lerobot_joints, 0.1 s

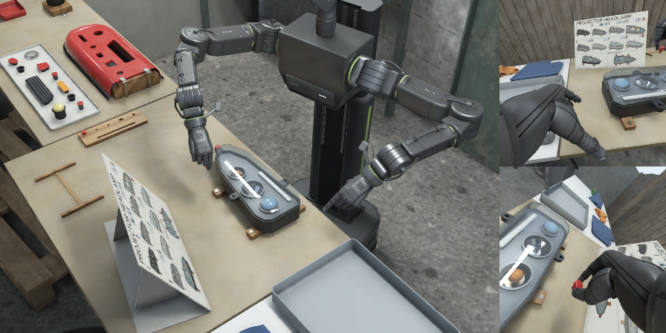R joints 105 22 -101 71 112 -53 -12, 619 -15 147, 0 0 -100, 55 84 0, 4, tips 13 27 105, 13 51 106, 6 38 54, -9 35 48, -18 35 44. L joints 129 90 -127 109 108 -46 23, 483 343 119, 0 -55 -84, -100 1 0, 60, tips 13 11 103, 13 -87 104, 5 -37 62, -8 -33 56, -18 -32 50. Torso joints 630. Base. Camera 1528 933 1311, -56 -49 -67, -64 77 -3
{"right_j1.pos": 105.1, "right_j2.pos": 22.2, "right_j3.pos": -101.3, "right_j4.pos": 71.3, "right_j5.pos": 111.8, "right_j6.pos": -52.9, "right_j7.pos": -11.8, "right_grip.pos": 6, "right_thumb_x.pos": 12.8, "right_thumb_y.pos": 27.2, "right_thumb_z.pos": 104.6, "right_index_x.pos": 12.9, "right_index_y.pos": 50.8, "right_index_z.pos": 105.8, "right_middle_x.pos": 5.7, "right_middle_y.pos": 37.7, "right_middle_z.pos": 54.0, "right_ring_x.pos": -8.8, "right_ring_y.pos": 35.4, "right_ring_z.pos": 48.0, "right_little_x.pos": -18.1, "right_little_y.pos": 34.5, "right_little_z.pos": 43.7, "left_j1.pos": 129.1, "left_j2.pos": 90.1, "left_j3.pos": -127.1, "left_j4.pos": 109.3, "left_j5.pos": 108.2, "left_j6.pos": -46.3, "left_j7.pos": 23.4, "left_grip.pos": 74, "left_thumb_x.pos": 12.9, "left_thumb_y.pos": 10.6, "left_thumb_z.pos": 103.2, "left_index_x.pos": 12.8, "left_index_y.pos": -87.4, "left_index_z.pos": 104.4, "left_middle_x.pos": 5.1, "left_middle_y.pos": -36.6, "left_middle_z.pos": 62.4, "left_ring_x.pos": -8.4, "left_ring_y.pos": -33.3, "left_ring_z.pos": 55.7, "left_little_x.pos": -18.2, "left_little_y.pos": -32.5, "left_little_z.pos": 49.7, "t1.pos": 629.8, "forward.pos": 0.0, "left.pos": 0.0, "turn_left.pos": 0.0}

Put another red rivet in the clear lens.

{"right_j1.pos": 102.5, "right_j2.pos": 12.3, "right_j3.pos": -98.7, "right_j4.pos": 61.7, "right_j5.pos": 114.6, "right_j6.pos": -54.4, "right_j7.pos": -18.7, "right_grip.pos": 1, "right_thumb_x.pos": 13.6, "right_thumb_y.pos": 34.6, "right_thumb_z.pos": 102.3, "right_index_x.pos": 14.0, "right_index_y.pos": 43.6, "right_index_z.pos": 103.3, "right_middle_x.pos": 5.6, "right_middle_y.pos": 37.7, "right_middle_z.pos": 53.9, "right_ring_x.pos": -8.5, "right_ring_y.pos": 35.2, "right_ring_z.pos": 48.2, "right_little_x.pos": -17.7, "right_little_y.pos": 34.0, "right_little_z.pos": 44.0, "left_j1.pos": 129.2, "left_j2.pos": 90.1, "left_j3.pos": -127.1, "left_j4.pos": 109.3, "left_j5.pos": 108.2, "left_j6.pos": -46.3, "left_j7.pos": 23.4, "left_grip.pos": 74, "left_thumb_x.pos": 13.2, "left_thumb_y.pos": 10.6, "left_thumb_z.pos": 103.2, "left_index_x.pos": 12.8, "left_index_y.pos": -88.7, "left_index_z.pos": 104.2, "left_middle_x.pos": 5.1, "left_middle_y.pos": -36.6, "left_middle_z.pos": 62.3, "left_ring_x.pos": -8.5, "left_ring_y.pos": -33.6, "left_ring_z.pos": 56.4, "left_little_x.pos": -18.0, "left_little_y.pos": -32.5, "left_little_z.pos": 49.6, "t1.pos": 629.8, "forward.pos": 0.0, "left.pos": 0.1, "turn_left.pos": 0.0}
